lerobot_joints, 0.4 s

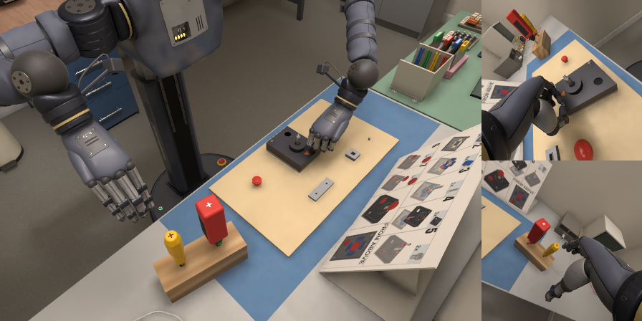R joints 82 95 -65 130 -100 72 -143, 419 -381 1111, 0 0 -100, 100 0 0, 96, tips 15 -12 123, 21 106 124, 4 106 125, -13 107 122, -28 104 102. L joints 79 42 -99 91 116 -48 -55, 503 95 897, -4 -5 -100, -1 100 -5, 0, tips 18 -34 106, 19 -55 107, 6 -43 71, -10 -40 63, -21 -40 57. Torso joints 724. Base. Camera 819 -462 1585, -48 42 -77, 70 71 -5
{"right_j1.pos": 82.3, "right_j2.pos": 95.4, "right_j3.pos": -65.2, "right_j4.pos": 129.6, "right_j5.pos": -99.9, "right_j6.pos": 72.5, "right_j7.pos": -143.3, "right_grip.pos": 100, "right_thumb_x.pos": 15.0, "right_thumb_y.pos": -12.0, "right_thumb_z.pos": 123.1, "right_index_x.pos": 21.1, "right_index_y.pos": 105.7, "right_index_z.pos": 124.2, "right_middle_x.pos": 4.0, "right_middle_y.pos": 106.3, "right_middle_z.pos": 125.3, "right_ring_x.pos": -12.5, "right_ring_y.pos": 106.7, "right_ring_z.pos": 121.6, "right_little_x.pos": -28.1, "right_little_y.pos": 104.4, "right_little_z.pos": 102.2, "left_j1.pos": 79.2, "left_j2.pos": 41.8, "left_j3.pos": -98.8, "left_j4.pos": 91.3, "left_j5.pos": 116.1, "left_j6.pos": -47.6, "left_j7.pos": -54.9, "left_grip.pos": 0, "left_thumb_x.pos": 17.6, "left_thumb_y.pos": -34.5, "left_thumb_z.pos": 106.3, "left_index_x.pos": 18.8, "left_index_y.pos": -54.7, "left_index_z.pos": 107.5, "left_middle_x.pos": 6.5, "left_middle_y.pos": -43.3, "left_middle_z.pos": 70.8, "left_ring_x.pos": -9.5, "left_ring_y.pos": -40.3, "left_ring_z.pos": 62.7, "left_little_x.pos": -21.4, "left_little_y.pos": -40.0, "left_little_z.pos": 56.6, "t1.pos": 724.2, "forward.pos": 0.0, "left.pos": 0.0, "turn_left.pos": 0.0}

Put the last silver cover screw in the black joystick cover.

{"right_j1.pos": 82.3, "right_j2.pos": 95.4, "right_j3.pos": -65.2, "right_j4.pos": 129.6, "right_j5.pos": -99.9, "right_j6.pos": 72.4, "right_j7.pos": -143.4, "right_grip.pos": 100, "right_thumb_x.pos": 14.9, "right_thumb_y.pos": -12.0, "right_thumb_z.pos": 123.1, "right_index_x.pos": 21.1, "right_index_y.pos": 105.6, "right_index_z.pos": 124.3, "right_middle_x.pos": 3.9, "right_middle_y.pos": 106.3, "right_middle_z.pos": 125.3, "right_ring_x.pos": -12.6, "right_ring_y.pos": 106.7, "right_ring_z.pos": 121.6, "right_little_x.pos": -28.2, "right_little_y.pos": 104.3, "right_little_z.pos": 102.2, "left_j1.pos": 78.4, "left_j2.pos": 41.4, "left_j3.pos": -98.9, "left_j4.pos": 90.7, "left_j5.pos": 115.9, "left_j6.pos": -47.5, "left_j7.pos": -55.3, "left_grip.pos": 0, "left_thumb_x.pos": 18.0, "left_thumb_y.pos": -36.1, "left_thumb_z.pos": 105.3, "left_index_x.pos": 18.6, "left_index_y.pos": -53.6, "left_index_z.pos": 106.9, "left_middle_x.pos": 6.4, "left_middle_y.pos": -43.3, "left_middle_z.pos": 71.2, "left_ring_x.pos": -9.6, "left_ring_y.pos": -40.3, "left_ring_z.pos": 63.1, "left_little_x.pos": -21.1, "left_little_y.pos": -39.5, "left_little_z.pos": 57.0, "t1.pos": 724.2, "forward.pos": -0.1, "left.pos": 0.0, "turn_left.pos": 0.0}
